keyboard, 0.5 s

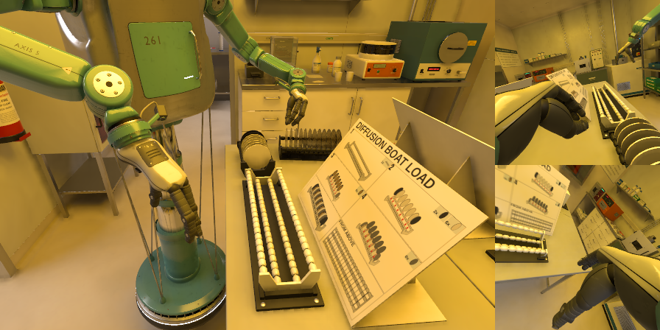R -127 305 356, 0 100 0, 75 0 -66, 96, tips 15 -12 123, 21 106 124, 4 106 125. L 155 335 908, -37 78 -50, -39 36 85, 8, tips 16 -35 124, 21 -57 125, 4 -58 125. Base. Camera 517, 0 50 87, 100 -1 0

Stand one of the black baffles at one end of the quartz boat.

L> a61 f29 w66 k3 e3 j3 x1 thumb 0 3 2 index 0 -4 2
